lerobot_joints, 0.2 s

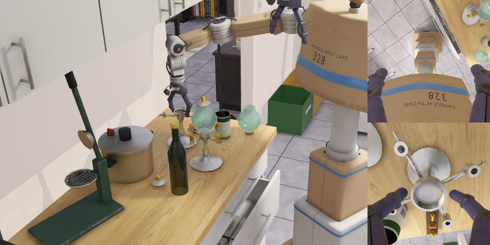R joints 75 52 -88 38 -77 2 150, 396 -577 157, 0 0 -100, 27 -96 0, 65, tips 0 -41 146, 0 40 146. L joints 165 -18 -130 67 -5 89 -43, 281 -43 606, 0 0 -100, 0 -100 0, 126, tips 0 75 146, 0 -74 147. Torso joints 756. Base. Camera 1338 1062 1082, -45 -77 -46, -85 53 -6
{"right_j1.pos": 75.2, "right_j2.pos": 52.5, "right_j3.pos": -87.7, "right_j4.pos": 38.1, "right_j5.pos": -77.0, "right_j6.pos": 1.7, "right_j7.pos": 149.9, "right_grip.pos": 52, "right_thumb_x.pos": 0.0, "right_thumb_y.pos": -41.4, "right_thumb_z.pos": 145.8, "right_index_x.pos": 0.0, "right_index_y.pos": 40.5, "right_index_z.pos": 146.1, "left_j1.pos": 165.3, "left_j2.pos": -18.0, "left_j3.pos": -130.3, "left_j4.pos": 67.4, "left_j5.pos": -5.0, "left_j6.pos": 89.4, "left_j7.pos": -42.9, "left_grip.pos": 100, "left_thumb_x.pos": 0.0, "left_thumb_y.pos": 74.6, "left_thumb_z.pos": 146.0, "left_index_x.pos": 0.0, "left_index_y.pos": -74.0, "left_index_z.pos": 146.6, "t1.pos": 755.8, "forward.pos": 0.0, "left.pos": 0.0, "turn_left.pos": 0.0}

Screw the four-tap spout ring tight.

{"right_j1.pos": 76.0, "right_j2.pos": 53.6, "right_j3.pos": -89.6, "right_j4.pos": 41.1, "right_j5.pos": -76.4, "right_j6.pos": 2.7, "right_j7.pos": 139.5, "right_grip.pos": 55, "right_thumb_x.pos": 0.0, "right_thumb_y.pos": -43.3, "right_thumb_z.pos": 145.8, "right_index_x.pos": 0.0, "right_index_y.pos": 42.5, "right_index_z.pos": 146.1, "left_j1.pos": 165.3, "left_j2.pos": -18.0, "left_j3.pos": -130.3, "left_j4.pos": 67.4, "left_j5.pos": -5.0, "left_j6.pos": 89.4, "left_j7.pos": -42.9, "left_grip.pos": 100, "left_thumb_x.pos": 0.0, "left_thumb_y.pos": 74.6, "left_thumb_z.pos": 146.0, "left_index_x.pos": 0.0, "left_index_y.pos": -74.0, "left_index_z.pos": 146.6, "t1.pos": 755.8, "forward.pos": -0.1, "left.pos": -0.1, "turn_left.pos": 0.0}
